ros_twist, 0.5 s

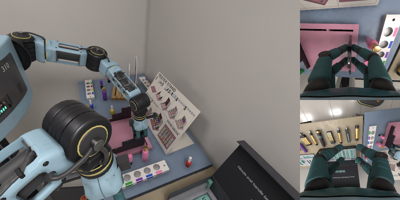R 453 -271 376, 15 3 -99, -20 98 0, 29, tips 19 -23 131, 19 23 131, -19 23 131, -19 -23 131. L 534 105 124, 2 7 -100, 30 -95 -6, 2, tips 19 8 130, 19 -9 130, -19 -9 130, -19 8 131. Base. Camera 491 -436 767, 12 78 -61, 99 -9 7

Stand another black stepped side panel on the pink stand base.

right_twist: {linear: {x: 0.000, y: 0.000, z: 0.000}, angular: {x: 0.00, y: 0.00, z: 0.00}}
right_gripper: {position: 0.029}
right_thumb: {thumb_x: 0.000, thumb_y: 0.000, thumb_z: 0.000}
right_index: {index_x: 0.000, index_y: 0.000, index_z: 0.000}
right_middle: {middle_x: 0.000, middle_y: 0.000, middle_z: 0.000}
right_ring: {ring_x: 0.000, ring_y: 0.000, ring_z: 0.000}
left_twist: {linear: {x: 0.011, y: 0.016, z: 0.000}, angular: {x: 0.00, y: 0.00, z: 0.00}}
left_gripper: {position: 0.000}
left_thumb: {thumb_x: 0.000, thumb_y: 0.000, thumb_z: 0.000}
left_index: {index_x: 0.000, index_y: -0.003, index_z: 0.003}
left_middle: {middle_x: 0.000, middle_y: 0.000, middle_z: 0.000}
left_ring: {ring_x: 0.000, ring_y: 0.000, ring_z: 0.000}
cmd_vel: {linear: {x: 0.000, y: 0.000}, angular: {z: 0.000}}
